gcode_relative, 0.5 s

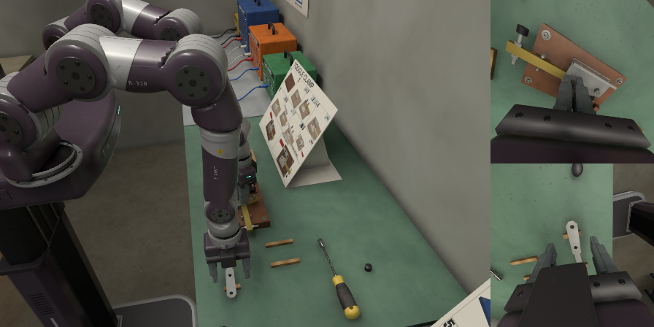R 371 -245 59, 1 0 -100, -100 5 -1, 63. L 439 16 56, 0 0 -100, -36 93 0, 9. Base. Camera 359 -769 758, 10 80 -59, 99 -16 -6

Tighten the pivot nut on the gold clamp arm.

T2 G91 G1 X0.0 Y0.2 Z-0.1 A0.0 B0.0 C-62.6 S0.1
